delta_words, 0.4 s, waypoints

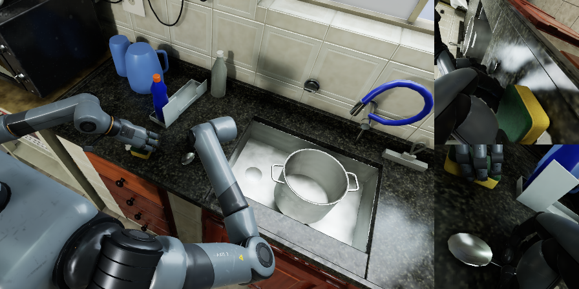R -43 785 561, 1 100 -1, -65 1 76, 0, tips 17 35 107, 24 53 109, 6 45 65, -13 42 58. L -226 760 566, 17 87 47, -94 0 34, 52, tips 16 -10 124, 27 -80 125, 6 -78 125, -15 -72 121. Camera 1654, 3 80 60, 100 -4 0

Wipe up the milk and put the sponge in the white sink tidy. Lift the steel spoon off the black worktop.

R down 1 open 1t501503498i500496498m500500500r500499501 L left 24 down 1 away 28 tipaway 0 close 15t500496500i500501500m500501499r500501500
